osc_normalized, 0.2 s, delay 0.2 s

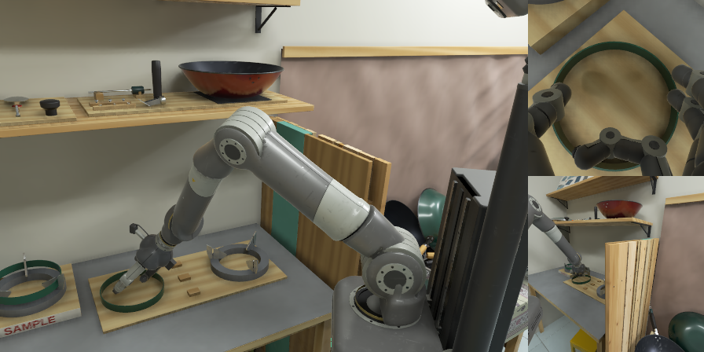R 745 -225 73, 63 -10 -77, -16 -99 0, 114, tips 0 -65 176, 30 71 178, 0 73 178, -30 -25 119. Base. Camera 216 776 809, 14 -93 -35, -99 -16 4

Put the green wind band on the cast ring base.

[0.000, -0.002, -0.103, 0.000, 0.000, 0.000, -0.50, 0.000, 0.000, 0.000, 0.000, 0.000, 0.000, 0.000, 0.000, 0.000, 0.000, 0.000, 0.000, 0.000, 0.000, 0.000]
